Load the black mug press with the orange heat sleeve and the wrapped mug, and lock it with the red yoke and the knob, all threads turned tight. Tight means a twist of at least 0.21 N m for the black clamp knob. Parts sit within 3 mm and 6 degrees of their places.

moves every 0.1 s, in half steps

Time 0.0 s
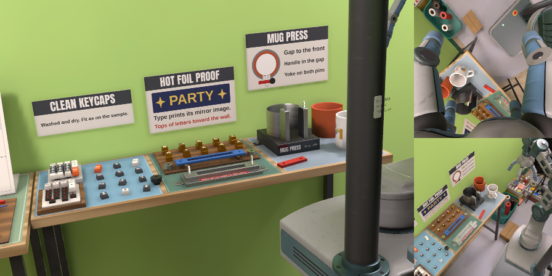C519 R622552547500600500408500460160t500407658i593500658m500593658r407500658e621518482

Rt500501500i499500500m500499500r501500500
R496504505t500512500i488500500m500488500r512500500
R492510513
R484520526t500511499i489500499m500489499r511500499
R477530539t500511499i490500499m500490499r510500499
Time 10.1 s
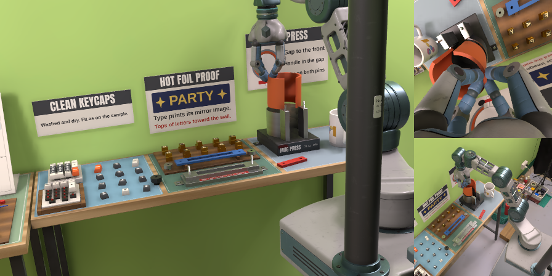C519 R542582607500600500441500581005t500491656i515500657m500515657r490500657e573528543

R500544500t501523484m502463472
R499550498t501523484m502463472
R502554499m502463473
R500556500m502463473
R500548500m502463473
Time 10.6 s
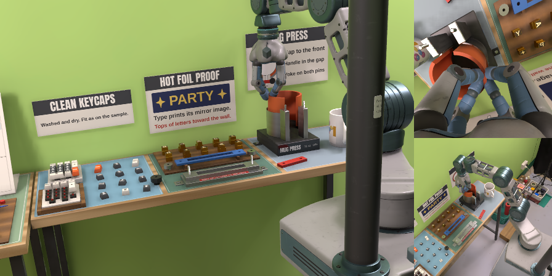C519 R542596607500600500441500581005t500491656i515500657m500515657r490500657e574528543

R499536498m502464473
R500524500m502464473
R500516500t501523485m502463473
R500510500t501523485m502463473
R499504498t501523484m502463472
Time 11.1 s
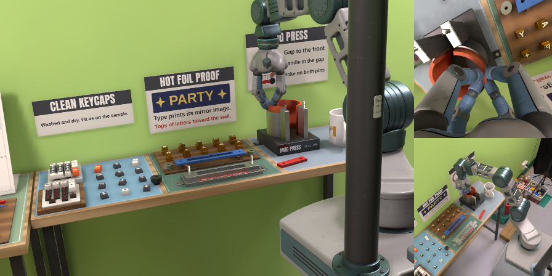C519 R542601607500600500441500581005t500491657i515500657m500515657r490500657e574528543

Rt501523484m502464472
Rt501523484m502464472
Rt501523484m502464472
Rt501518489i469500479m502471481r530500479
Rt500506497i489500494m501490495r511500494
Rt500499500i501500500m500501500r499500500
R500502500t500497500i503500500m500503500r497500500
Rt500495500i504500500m500504500r495500500
Rt500491500i507500500m500507500r492500500
Rt500490500i507500500m500507500r492500500
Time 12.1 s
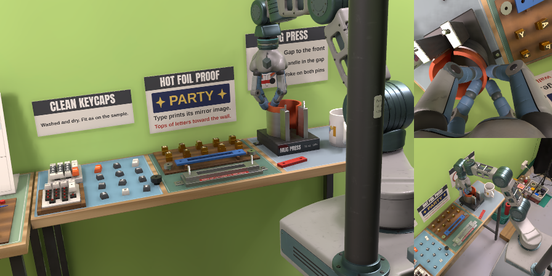C519 R542602607500600500441500581017t500484657i520500657m500520657r484500657e574528543

Rt500495500i503500500m500503500
Ri498500500m500498500r498500500
Rt500501500
Rr501500500
hold
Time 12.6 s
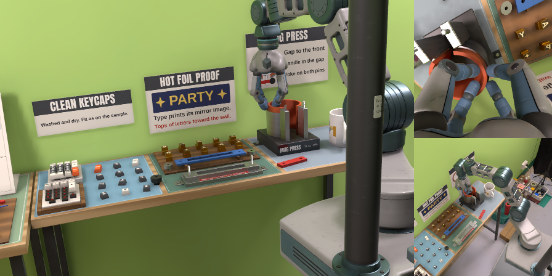C519 R542602607500600500441500581022t500479657i521500657m500521657r479500657e574528543

Ri499500500
hold
R500494500
R500484500
R502470499
R506458498
R524456495t500487500i513500500m500512500r487500500
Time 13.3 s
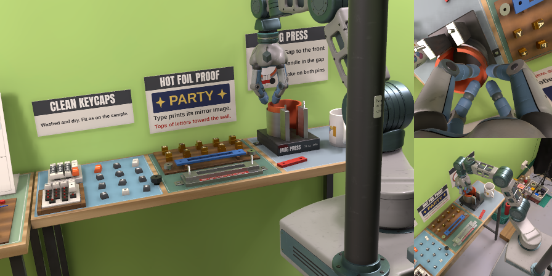C519 R543596607500600500441500581022t500479657i520500657m500521657r480500657e574528542

R556466489500502500500t500476500i525500500m500524500r475500500
R583478484t500471501i534500500m500534500r466500500
R599490480t500476500i526500500r474500500
R601500479
R603508479e564490468
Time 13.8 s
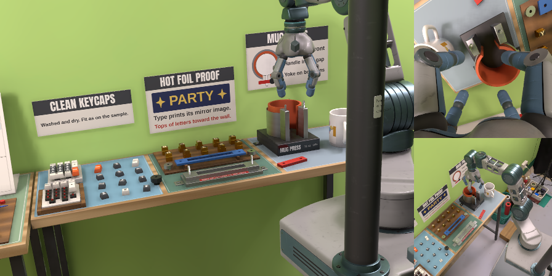C519 R563591603500600500442500581091t500445658i555500658m500555657r445500658e587523535

R603516479t500498500m500503500
R602522480500502500500
R592524480
R579528482
R561526488
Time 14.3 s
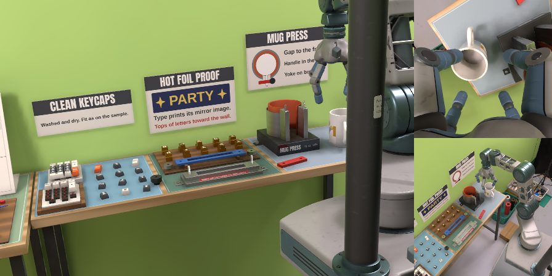C519 R588597598500600501442499582095t500443658i557500658m500557657r443500657e600521528

R537520493
R519512496
hold
hold
hold
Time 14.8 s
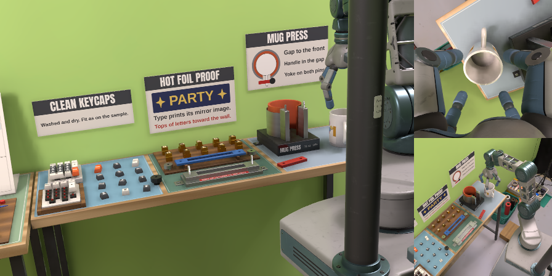C519 R594600597500600500442500582095t500443658i557500658m500557657r443500657e603521527

R499508498500502500500
R499520498
R499528498
R500532500500502500500
R502528499
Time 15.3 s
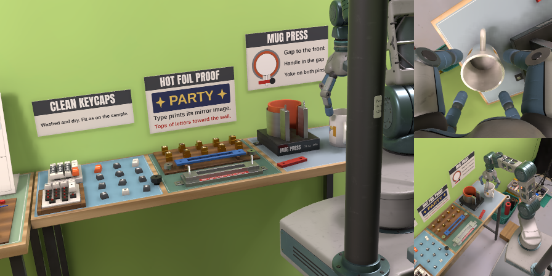C519 R594606597500600500443500583095t500443658i557500658m500557657r443500657e602522528

R502520499
R500510500500500500500
hold
hold
hold
Rt500512500i489500500m500488500r511500500
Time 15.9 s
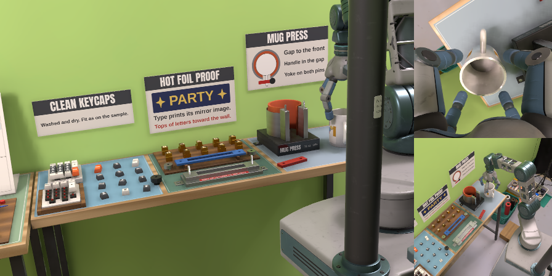C519 R594608597500600500444500583095t500443658i557500658m500557657r443500657e603522528

Rt500507499i489500499m500489499r511500499
Rt500503500i497500500m500497500r504500500
Rt500501500i498500500m500498500r502500500
Rt500511498i484500497m500485497r515500497
Rt500521494i469500491m500470491r530500491
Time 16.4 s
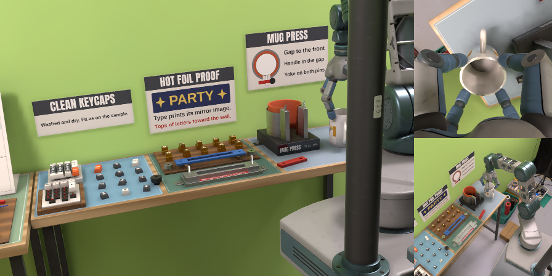C519 R594608597500600500444500583075t500453657i547500657m500547657r453500657e602522528

Rt500525492i462500486m500463486r537500486
Rt500521494i468500489m500468489r531500489
Rt500517496i472500491m500473492r527500492
Rt500515496i475500492m500476493r524500493
Rt500514497i477500493m500478494r522500494
Rt500513497i478500494m500479494r521500494
Ri479500495m500480495r520500495
R500496500t500512497i480500494m500481495r519500495
R500490500
R500478500t500512498i480500495
R499462498500498500500
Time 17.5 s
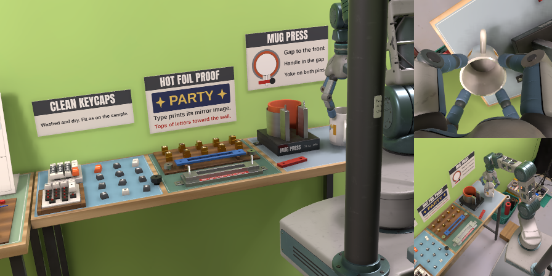C519 R594606597500600500444500583074t500453657i547500657m500547657r454500657e602522528

R496444501500494500500
R488428504500488500500
R478416507500484500500
R463412507500482500500i481500495m500482496r518500496
R453412510500480500500t500511498
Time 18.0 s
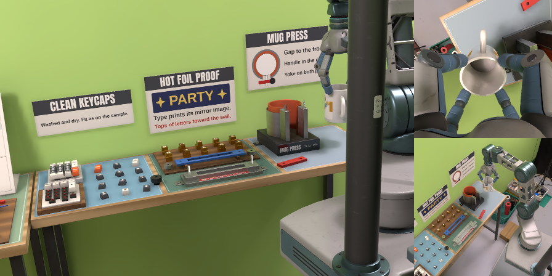C519 R589587598500600500435500576074t500453657i547500657m500547657r454500657e600521526

R441420514499478498500r517500496
R432426515499480498500i482500496m500483496e452506530
R423436517500480500500e444506531
R416446517500480500500
R411462518500480500500
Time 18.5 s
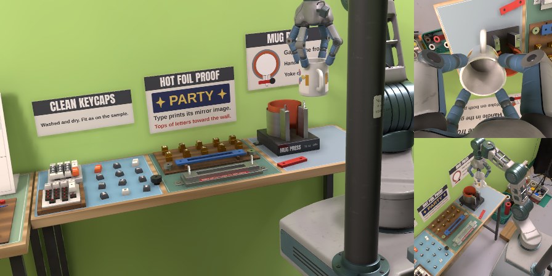C519 R571569602500600500422500562074t500453657i547500657m500547657r453500657e588523534

R413480519500480500500
R423504517500482500500
R439524512500486500500
R465526506500490500500
R482520503501494502500
